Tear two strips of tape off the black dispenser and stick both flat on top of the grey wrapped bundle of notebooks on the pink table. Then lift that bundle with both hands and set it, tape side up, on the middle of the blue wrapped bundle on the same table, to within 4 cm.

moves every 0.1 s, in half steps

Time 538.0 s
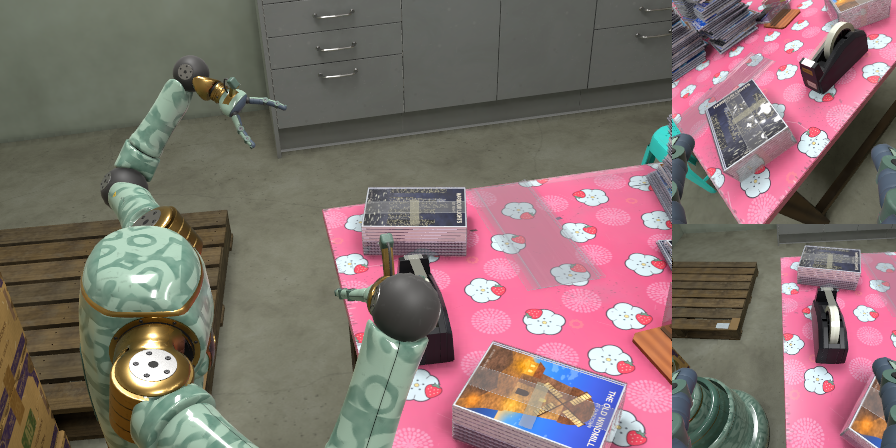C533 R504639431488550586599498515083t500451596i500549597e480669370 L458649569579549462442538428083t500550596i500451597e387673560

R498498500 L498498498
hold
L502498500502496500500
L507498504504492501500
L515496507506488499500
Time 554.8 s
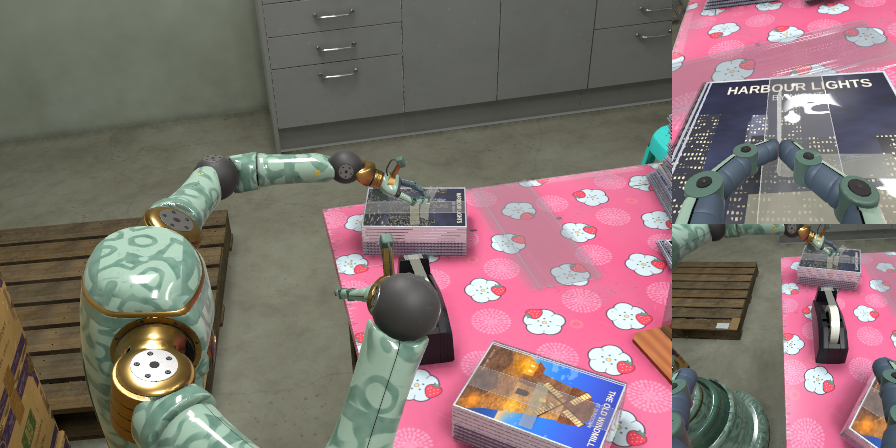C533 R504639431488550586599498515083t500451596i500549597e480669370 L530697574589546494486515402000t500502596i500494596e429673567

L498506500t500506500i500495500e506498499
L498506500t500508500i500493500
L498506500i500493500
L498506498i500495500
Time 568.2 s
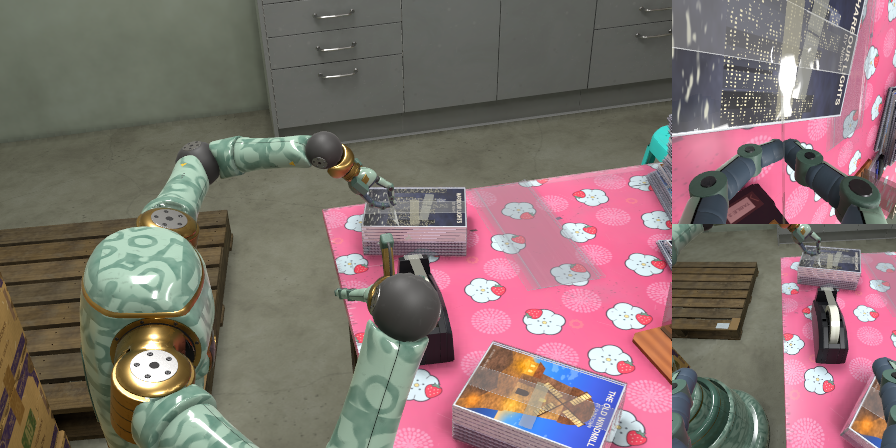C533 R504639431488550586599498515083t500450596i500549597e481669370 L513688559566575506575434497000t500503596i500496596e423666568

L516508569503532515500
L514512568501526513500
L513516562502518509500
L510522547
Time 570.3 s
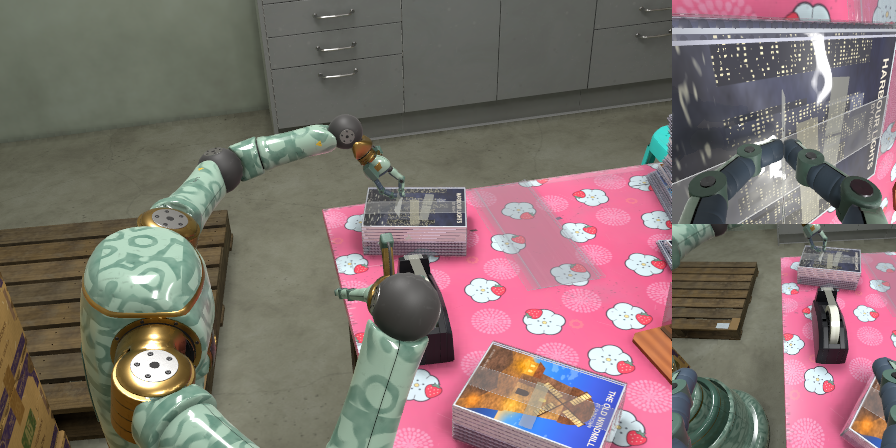C533 R504639431488550586599498515083t500450596i500549597e481669370 L518696579557582495580444480000t500504597i500496596e432669567

L498494498502500509500t500504500i500496500
L498494498502500509500t500510499i500489500
L497494497502500511500t500516499i500484500
L498494498502500509500t500513500
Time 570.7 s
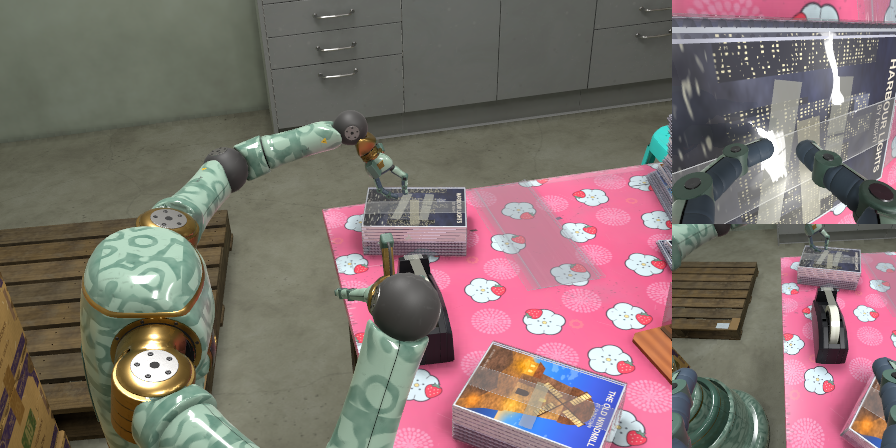C533 R504639431488550586599498515083t500450596i500549597e481669370 L518695579550586496584450479016t500514596i500487596e435669566

L498496498502500509500i500492500
L496496499502498509500
L494496499500498508500
L492496500500500508500
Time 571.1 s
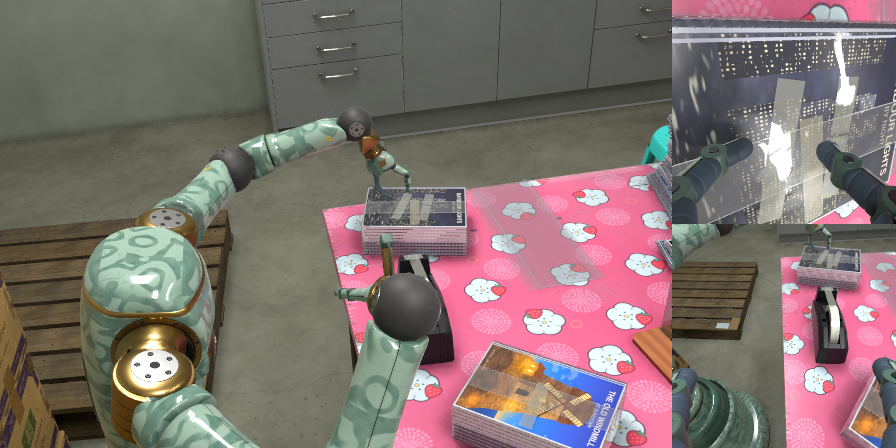C533 R504639431488550586599498515083t500450596i500549597e481669370 L517695579545589497587456479031t500522596i500480596e437669565

L490498500502500509500
hold
hold
hold
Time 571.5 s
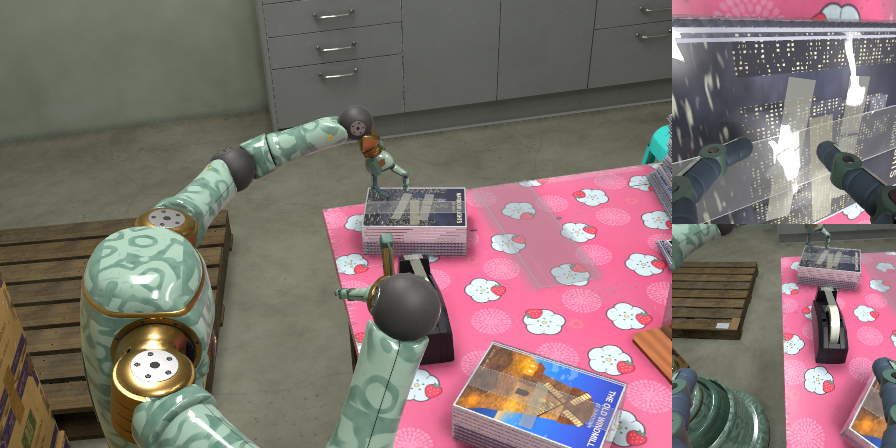C533 R504639431488550586599498515083t500450596i500549597e481669370 L516695579541591498589459479031t500522597i500480596e438669565

L501490496
L506484491500500498500
L521488480499498494500e515494495
L533496468498496489500
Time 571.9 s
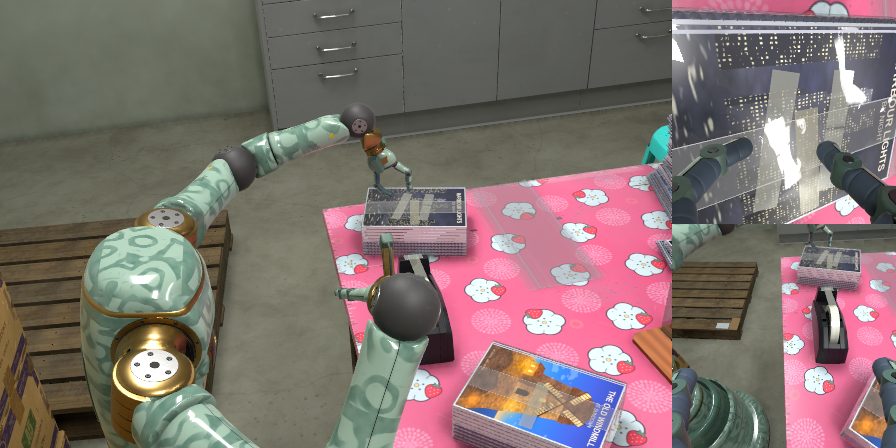C533 R504639431488550586599498515083t500450596i500549597e480669370 L519693577543590498588458479031t500522597i500479596e439668565

L528506473497496487500
L512516484497496487500
L502512492
L498508498501498496500
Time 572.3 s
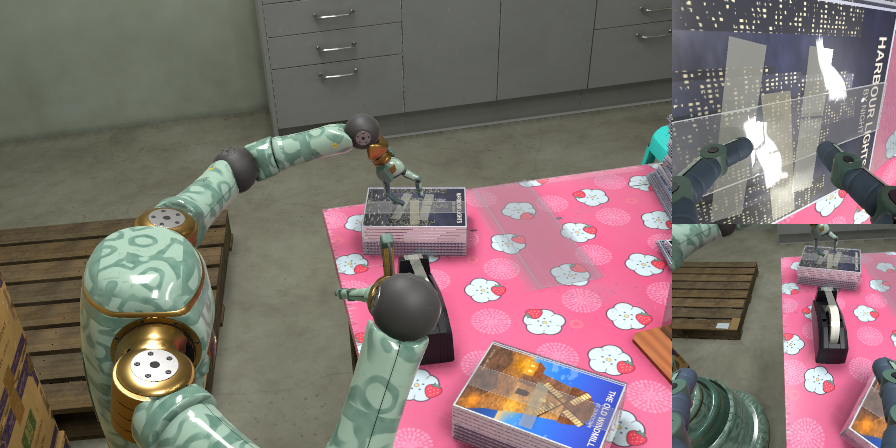C533 R504639431488550586599498515083t500450596i500549597e480669370 L523695573550587498585450483031t500522597i500479596e439669565

hold
L495500495498500498500i500499501
L490500479498500498500i500498501
L485498466i500497501
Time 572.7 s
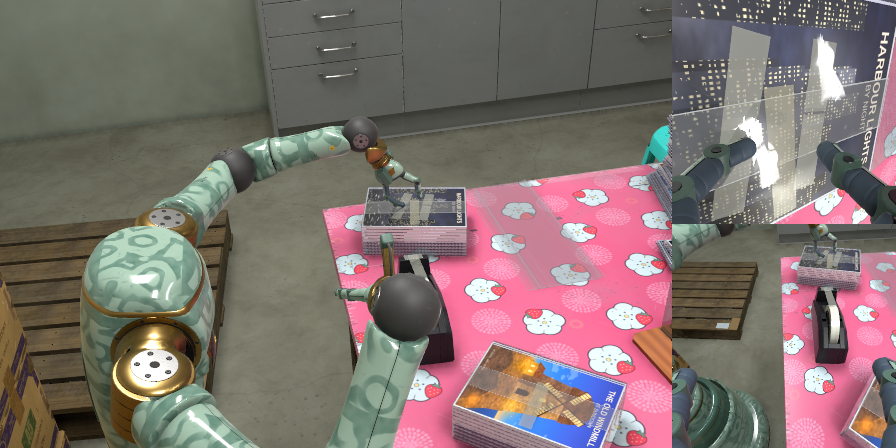C533 R504639431488550586599498515083t500450596i500549597e480669370 L522696571552586498584449483029t500522597i500482596e437669565

L482498459501500496500i500496501
L485498464i500496501
L497498497i500495501
L509498533
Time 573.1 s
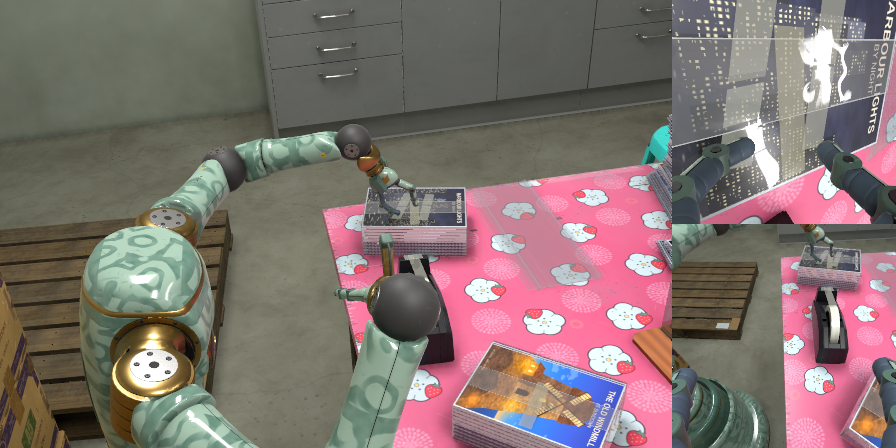C533 R504639431488550586599498515083t500450596i500549597e480669370 L520696566553585498583447483031t500522597i500480596e434669566

L517500553
L520500560i500495501
L522500558
L519498553
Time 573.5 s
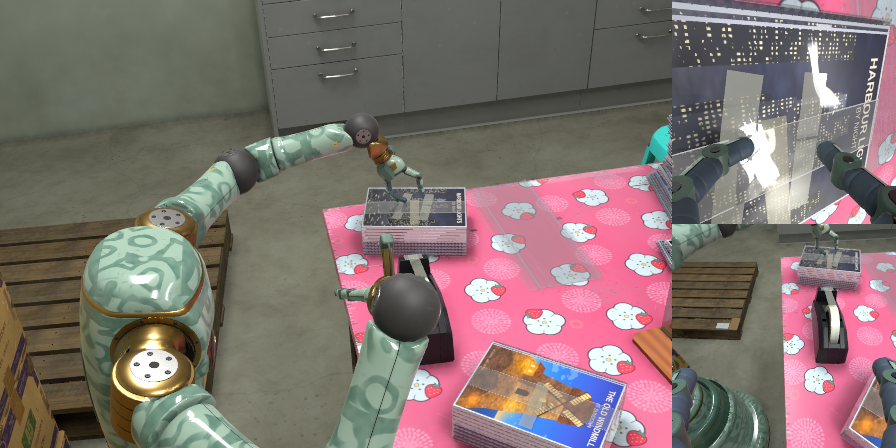C533 R504639431488550586599498515083t500450596i500549597e480669370 L524696577553585498583447483031t500522597i500480596e441669564

L512490539i500494501
L507478524
L503462513i500498500
L501454506i500502500
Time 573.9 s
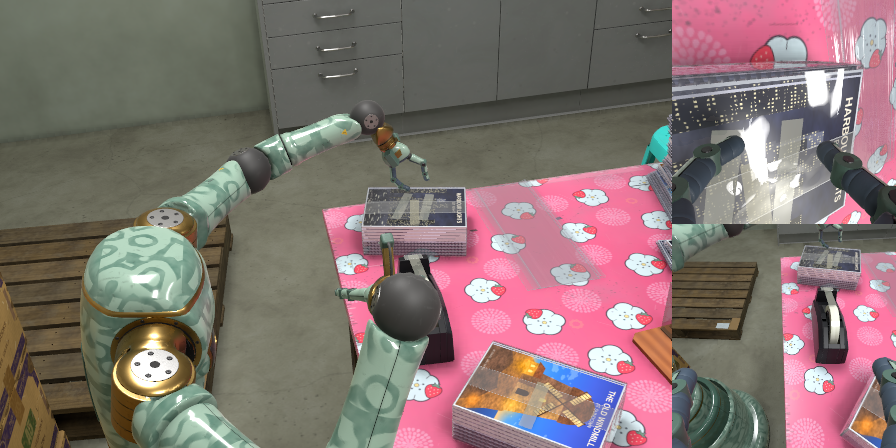C533 R504639431488550586599498515083t500450596i500549597e480669370 L527691585553585498583447483036t500522597i500475597e446668562

L500468502i500504500
L498486500
Li500502499
hold
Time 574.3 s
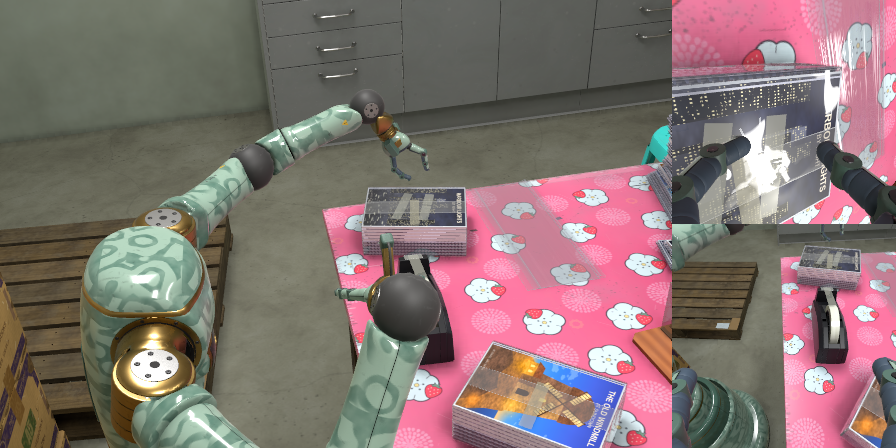C533 R504639431488550586599498515083t500450596i500549597e480669370 L527687585553585498583447483033t500522597i500478597e447666562

L498500498t500505500i500495500
L504502501506500501500t500517500i500482500
L510502502515500505500t500525500i500473500
L516500503523502507500t500522499
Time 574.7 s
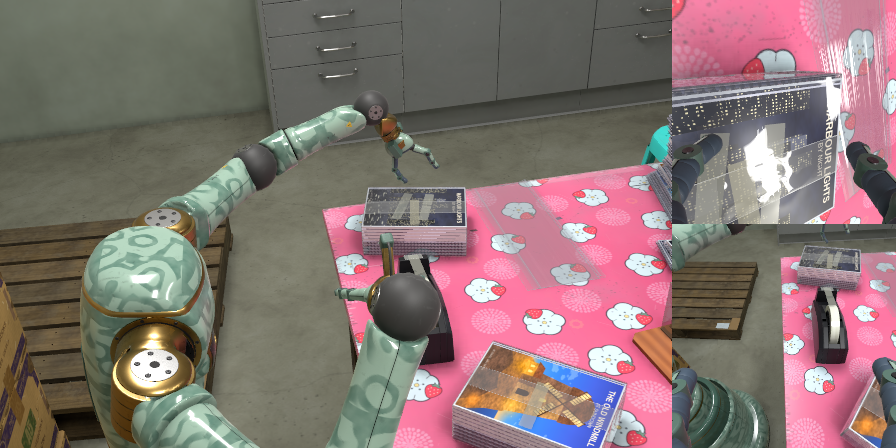C533 R504639431488550586599498515083t500450596i500549597e480669370 L529688586551586504585451479072t500542597i500459598e449666561

L520500504527502506500t500513499i500487499
L519502506529502508500
L519502506531502509500t500501500
L520500504531502509500
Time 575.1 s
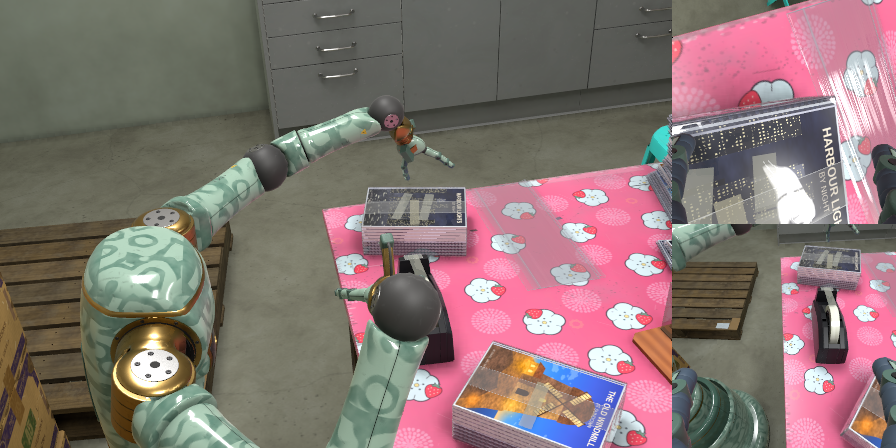C533 R504639431488550586599498515083t500450596i500549597e480669370 L534689588546586523587462468083t500550596i500451597e454665558

L519500506529502508500
L519502506529504508500
L520502504529504508500
L520502504529502506500
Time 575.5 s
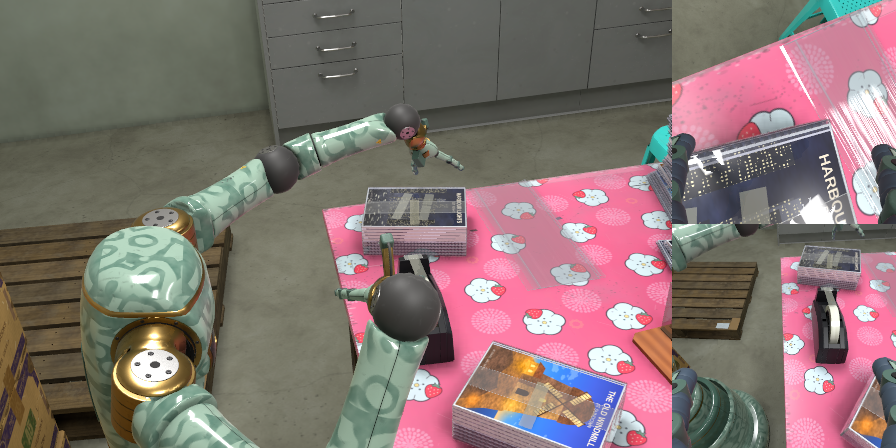C533 R504639431488550586599498515083t500450596i500549597e480669370 L538689590541582540588476459083t500550596i500451597e460664555

L519502506531502507500
L519504506531502509500
L519506506529502508500
L519510506529502508500
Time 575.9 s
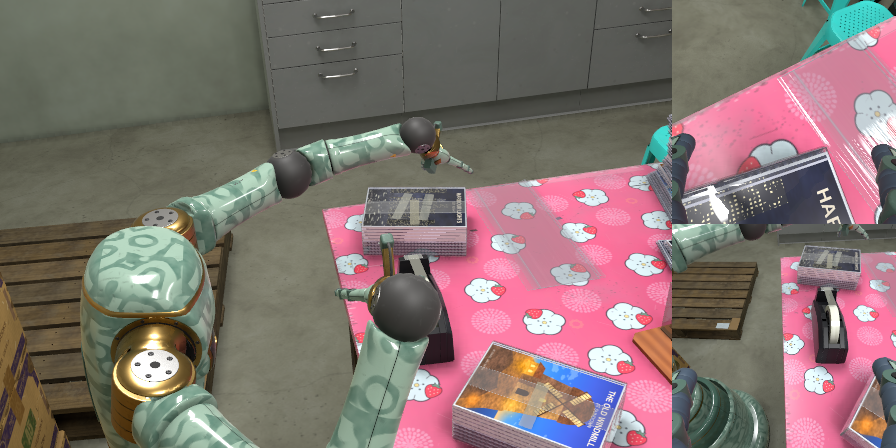C533 R504639431488550586599498515083t500450596i500549597e480669370 L543691592537573557588491453083t500550596i500451597e466664550

L518516504527502508500
L510530502519502506500
L502540500
L498540500502500500500
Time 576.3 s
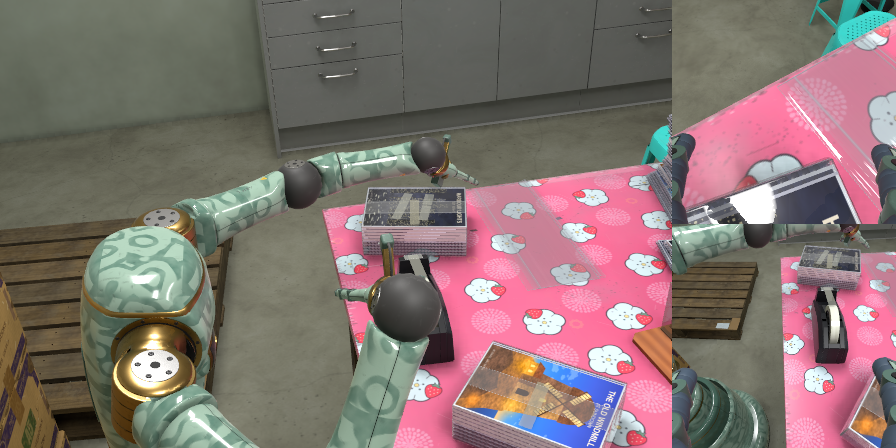C533 R504639431488550586599498515083t500450596i500549597e480669370 L546698592535567565588500452083t500550596i500451597e470667545

L495532497
L484518488
L472508480500498498500
L463502474500494500500
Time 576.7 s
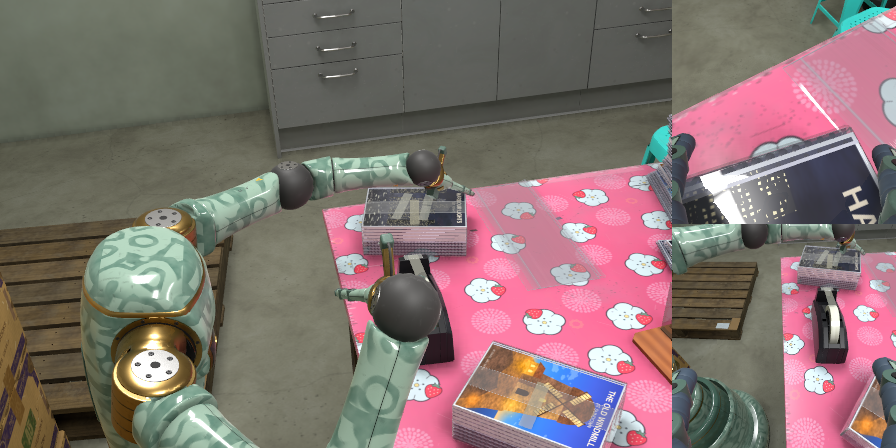C533 R504639431488550586599498515083t500450596i500549597e480669370 L543701590535567566588500453083t500551596i500451597e466670549

L457500472500488500500
L455500472500488500500
L456500474500488500500t500497502
L460500475500488500500
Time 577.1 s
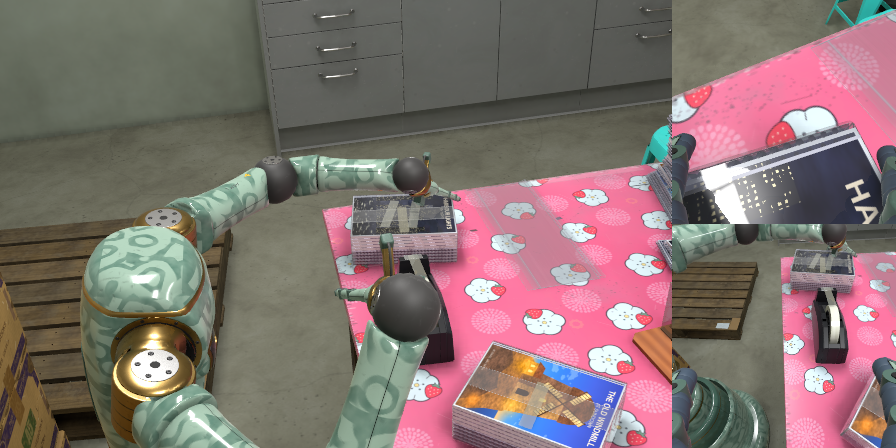C533 R504639431488550586599498515083t500450596i500549597e480669370 L534701584529567569592500461083t500552595i500451597e458670556

L464500478500490500500t500496502
L469502481500492500500t500495502
L477500485500494502500i500499500
L489490494498496502500t500495502
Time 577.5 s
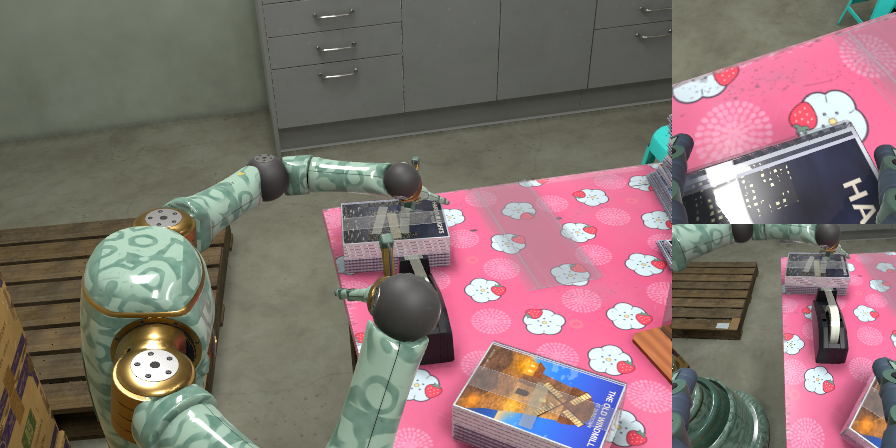C533 R504639431488550586599498515083t500450596i500549597e480669370 L529701581525567570594500466083t500551596i500450597e454670558

L500476502
L503458505t500497501i500501500
L503448505t500501499
L502464502t500503499
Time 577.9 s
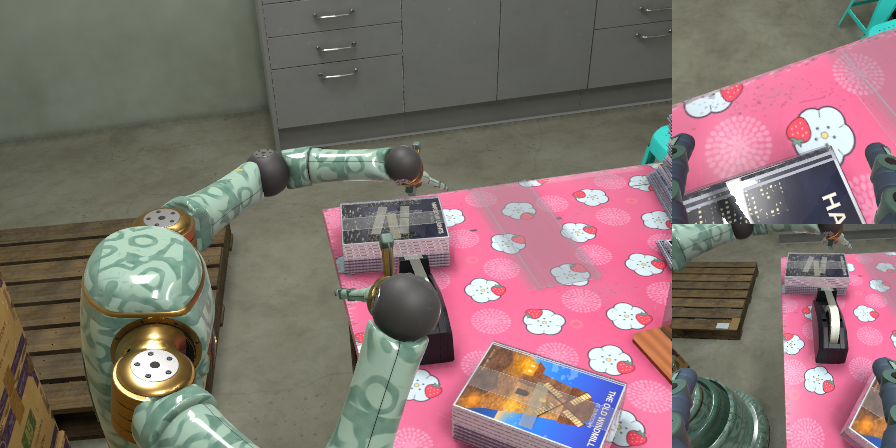C533 R504639431488550586599498515083t500450596i500549597e480669370 L530693582525567570594500466083t500548597i500451597e455667558

hold
hold
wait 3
Rt500496498i500504498
Rt500488493i500513493
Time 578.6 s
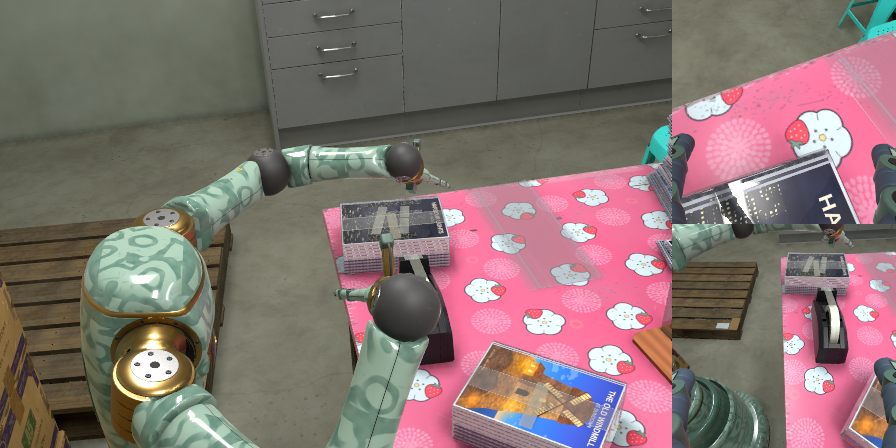C533 R504639431488550586599498515083t500448595i500551596e480669370 L530692582525567570594500466083t500550597i500451597e455667558

Rt500481487i500520487
Rt500481485i500520485
hold
hold
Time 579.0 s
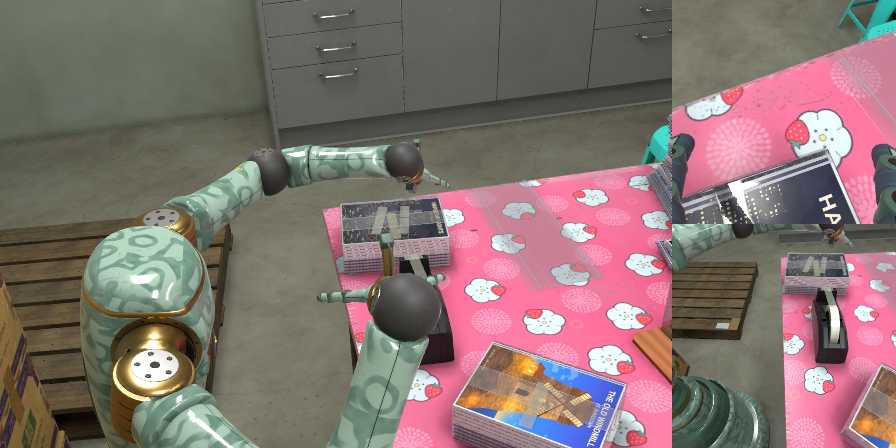C533 R504639431488550586599498515083t500428580i500571582e480669370 L530692582525567570594500466083t500550597i500451597e455667558

hold
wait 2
Lt500504498i500496498
Lt500512493i500488493
Lt500519487i500481487
